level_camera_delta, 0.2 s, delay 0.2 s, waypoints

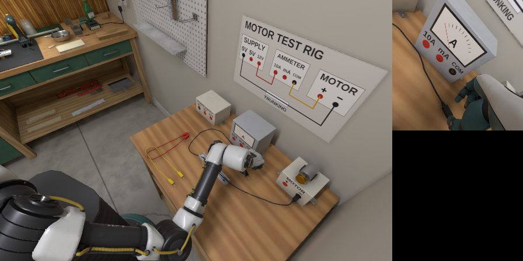R 192 723 400, 6 100 -6, 71 0 70, 16, tips 15 25 124, 15 69 125, 6 42 73, -10 40 65, -21 39 59. Base. Camera 767, -2 76 65, 100 3 0

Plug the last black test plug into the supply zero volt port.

R500494500500501500501t500500500i500500500m500500501r500500501l500500500 B500500500
